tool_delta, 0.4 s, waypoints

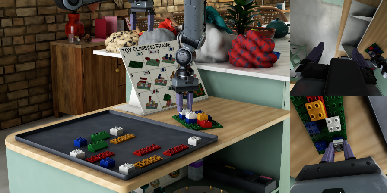R 152 492 1834, 0 100 0, -95 0 -32, 30. L -15 214 2214, 0 100 0, 74 0 -68, 94. Base. Camera 540, 0 24 97, 100 0 0

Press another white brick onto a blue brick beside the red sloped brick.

R500500501500500500518 L500500500 B500500500
